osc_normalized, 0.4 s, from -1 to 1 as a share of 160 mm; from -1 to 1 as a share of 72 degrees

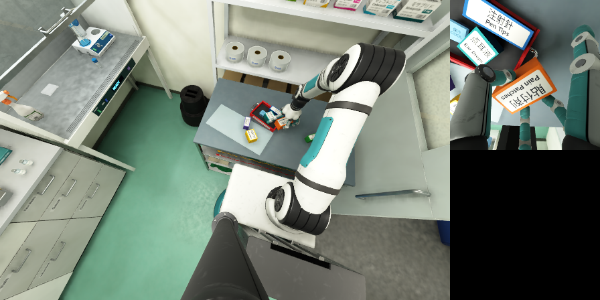R 600 -8 108, 1 0 -100, -76 -65 -1, 59, tips 0 -37 146, 102 -33 138, 22 31 146, -22 31 147, -103 -34 137. Base. Camera -3 204 931, 34 11 -93, 30 -95 0

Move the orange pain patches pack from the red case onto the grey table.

[0.055, -0.553, -0.177, 0.006, 0.002, 0.072, 0.44, 0.000, 0.000, 0.000, 0.000, 0.000, 0.000, 0.000, 0.000, 0.000, 0.000, 0.000, 0.000, 0.000, 0.000, 0.000, 0.000, 0.000, 0.000]
